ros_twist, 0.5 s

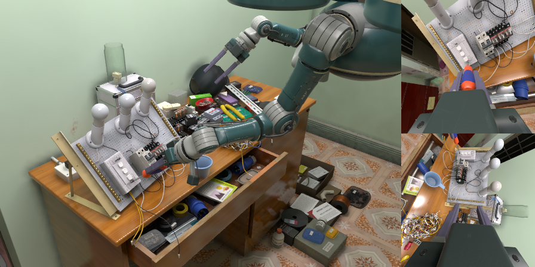R 439 97 431, 43 57 -69, 75 19 63, 42. L 357 457 269, 73 14 -67, -11 -94 -32, 25. Camera -317 1025 909, 56 -65 -51, -75 -66 0

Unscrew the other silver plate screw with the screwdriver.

right_twist: {linear: {x: 0.000, y: 0.000, z: 0.000}, angular: {x: 0.00, y: 0.00, z: 0.00}}
right_gripper: {position: 0.042}
left_twist: {linear: {x: -0.003, y: 0.004, z: -0.001}, angular: {x: -1.62, y: -0.32, z: 1.42}}
left_gripper: {position: 0.000}
